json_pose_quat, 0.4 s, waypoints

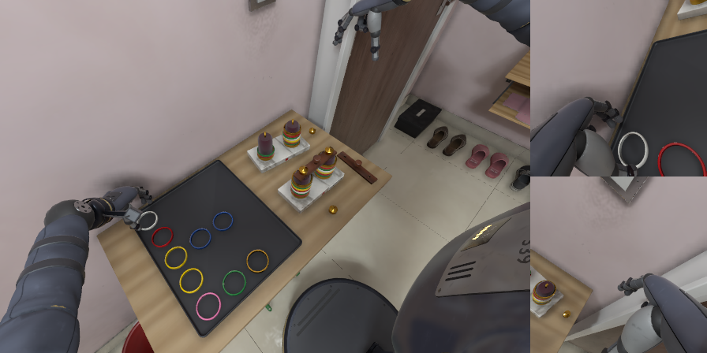R 540 -360 323, 0 0 -100, 100 0 0, 96, tips 15 -12 123, 24 105 124, 6 106 125, -10 40 66, -22 39 60. L 671 302 53, 1 -2 -100, -77 64 -2, 64, tips 15 -7 124, 23 -86 125, 6 -86 125, -10 -40 67, -21 -39 59. Base. Camera 209 222 645, 45 -35 -82, -65 -76 -3
{"right": {"position": [0.540, -0.360, 0.323], "rotation": [0.000, 0.707, 0.707, 0.000], "gripper": 0.096, "thumb": [0.015, -0.012, 0.123], "index": [0.024, 0.105, 0.124], "middle": [0.006, 0.106, 0.125], "ring": [-0.010, 0.040, 0.066], "little": [-0.022, 0.039, 0.060]}, "left": {"position": [0.671, 0.302, 0.053], "rotation": [0.000, -0.424, 0.905, -0.008], "gripper": 0.064, "thumb": [0.015, -0.007, 0.124], "index": [0.023, -0.086, 0.125], "middle": [0.006, -0.086, 0.125], "ring": [-0.010, -0.040, 0.067], "little": [-0.021, -0.039, 0.059]}, "base": [0.000, 0.000, 0.000]}

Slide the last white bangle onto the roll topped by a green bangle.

{"right": {"rotation": [0.000, 0.707, 0.707, 0.001], "middle": [0.005, 0.106, 0.125], "little": [-0.021, 0.039, 0.060]}, "left": {"position": [0.672, 0.305, 0.018], "rotation": [0.004, -0.422, 0.906, -0.005], "ring": [-0.010, -0.040, 0.066]}}
